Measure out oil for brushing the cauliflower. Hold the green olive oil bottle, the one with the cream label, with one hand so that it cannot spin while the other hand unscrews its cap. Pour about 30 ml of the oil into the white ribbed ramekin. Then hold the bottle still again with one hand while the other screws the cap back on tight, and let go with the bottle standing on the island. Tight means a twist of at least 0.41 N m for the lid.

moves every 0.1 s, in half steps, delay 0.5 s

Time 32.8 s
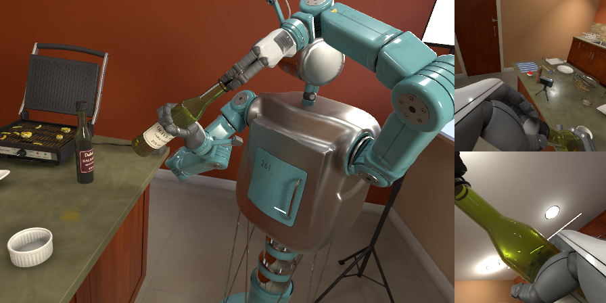C523 R473549399464481409439431539000t519526625i520543608m504537603e474615486 L504522402433572519510484598024t515474624i522436626m504435625e582511365

L506496501515484497500
L511490498
L517482496
L523476495
L527474494
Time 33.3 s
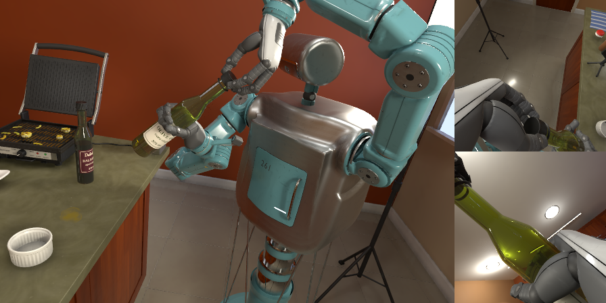C523 R473549399464481409439431539000t519526625i520543608m504537603e475615486 L504522402432571518454440565023t516474624i522436626m504435625e582501378

L524474494
L518480495
L511488498
hold
hold
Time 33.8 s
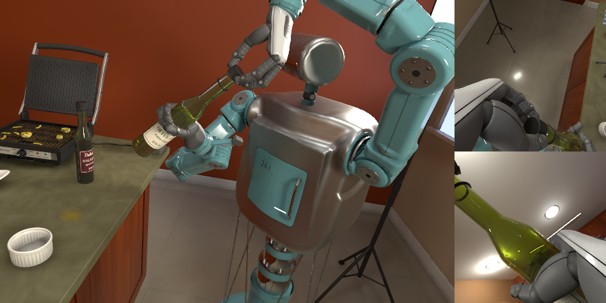C523 R473549399464481409439431539000t519526625i520543608m504537603e475615486 L508518401432571518451438561023t516474624i522436626m504435625e584499380

hold
R492504503503504501500 L494508499503500501500
R483512507506506498500 L484518498507500500500
R464526514511512495500 L470536494512502504500
R448538522514518493500 L456552491517504508500
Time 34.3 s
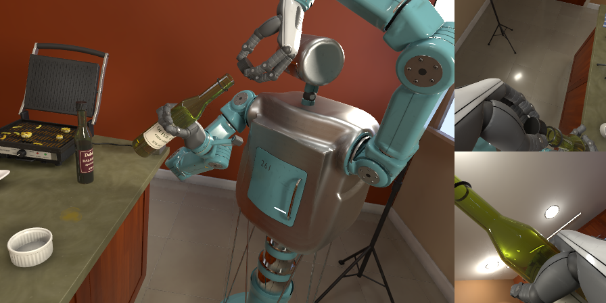C523 R473549399464481409439431539000t519526625i520543608m504537603e475615486 L511514400432571518451438561023t516474624i522436626m504435625e587499380

R434548527516522492500 L446566487523504509500
R423552529518526491500 L439572487525504510500
R420556531521528491500 L434576486525504510500e477544458
R420556531521528491500 L434578486525504510500e476548460
R422558530519528490500 L435578488527504511500e474554460
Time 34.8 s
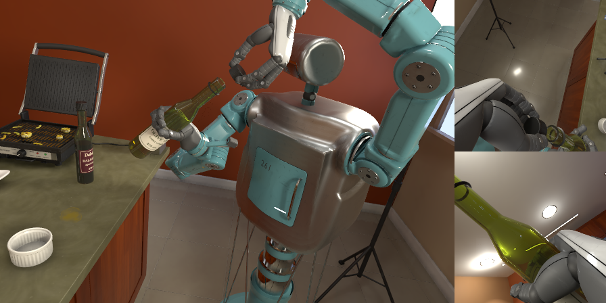C523 R467553401458486411440431539000t520526625i520543608m504537603e474616489 L507520399431569523453433558023t516474624i522436626m504435625e585501377

R422558530519528490500 L435578488527504511500e470558462
R420558528521526489500 L434578486527504511500e468560466
R420556531521528489500 L435578488527504511500e464564471
R420556531522528490500 L435578488527506511500e466568474
R420556528521528491500 L434580486525506510500
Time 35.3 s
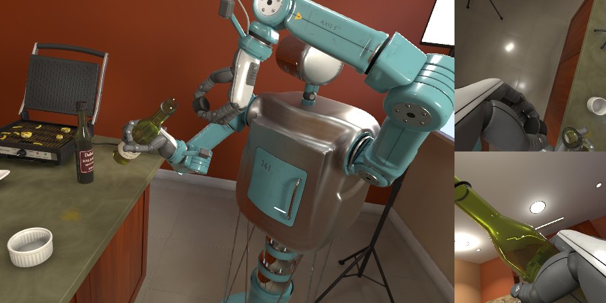C523 R447568410438503422444429542000t519526625i520543608m504537603e473617499 L490538397427556540461418542023t516474624i522436626m504435625e579512366

R420556528519526490500 L434578486525504510500
R420556528519526490500e492492498 L435578488527504511500
R422558530521528489500e491490494 L435578488527504511500
R422560527522528490500e492490488 L436576490525504510500
R427564527525526491500 L444566491523502509500
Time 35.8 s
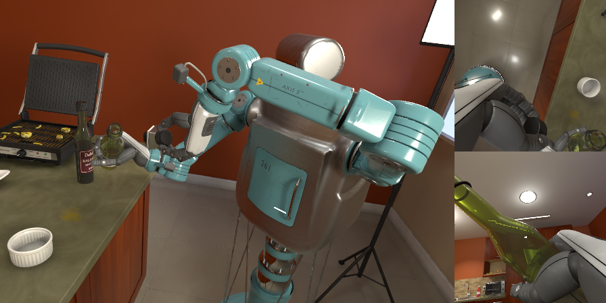C523 R425584418422521442448426543000t520526625i520543608m504537603e472617504 L472558394425537554471407523023t516474624i522436626m504435625e571528358

R433568525528522491500 L457552492519502507500
R448568520531518492500 L472534494511500505500
R466566513531512492500 L483520497507500503500
R484558505530506495500 L493510500
R496548501526502495500
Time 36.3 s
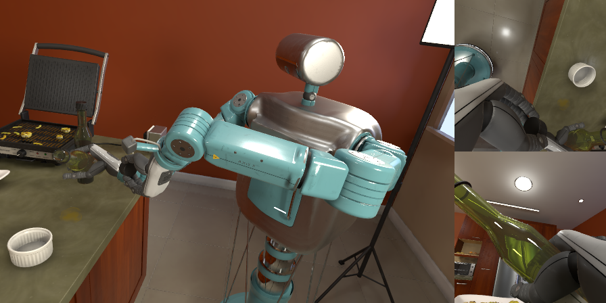C523 R403601426413536467452422542000t520526625i520543608m504537603e470616503 L455578391425517564479402501023t516474624i522436626m504435625e559549356

R500536500521500496500
R503528501517500496500
R503518501512500497500
R503510501508500497500
R502504499
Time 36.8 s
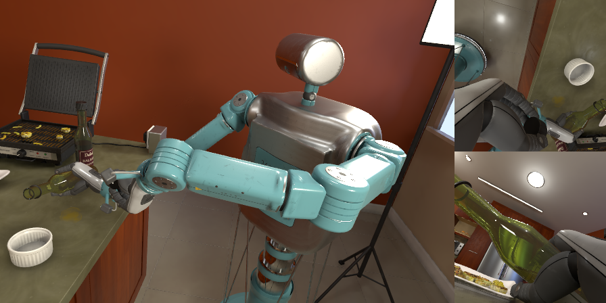C523 R393619431412546488453416526000t520526625i520543608m504537603e471615500 L449584390425509565482402493023t516474624i522436626m504435625e554558359

hold
hold
hold
hold
R501498502
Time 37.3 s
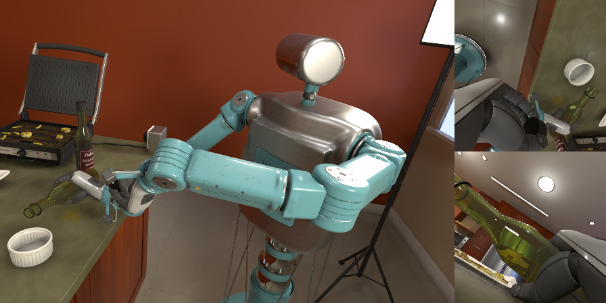C523 R393625431413548494452414517000t520526625i520543608m504537603e472616499 L449584390425509565482402494023t516474624i522436626m504435625e554558359

R501500502503500498500
R501504502508500497500
R501504502512500497500
R499498503513500498500
R501488502511500498500e490490507
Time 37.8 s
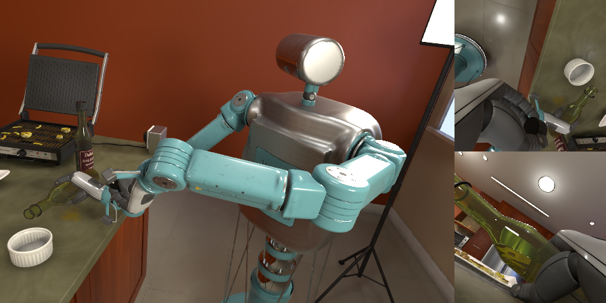C523 R393625431413548494452414517000t520526625i520543608m504537603e472616499 L449584390425509565482402494023t516474624i522436626m504435625e554558359

R501486502509500499500
R501488502506500498500
R503492501505500497500
R502492499503500498500
R500494500
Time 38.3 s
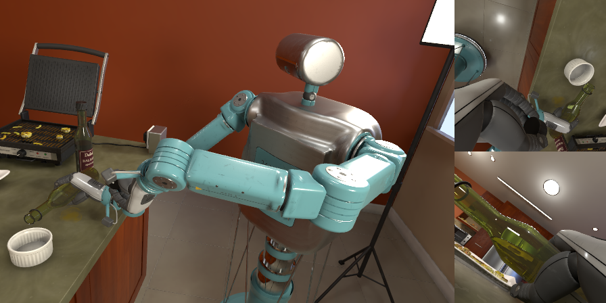C523 R393626432413549498451413510000t520526625i520543608m504537603e472616500 L449584390425509565482402494023t516474624i522436626m504435625e554558359

hold
hold
hold
hold
hold
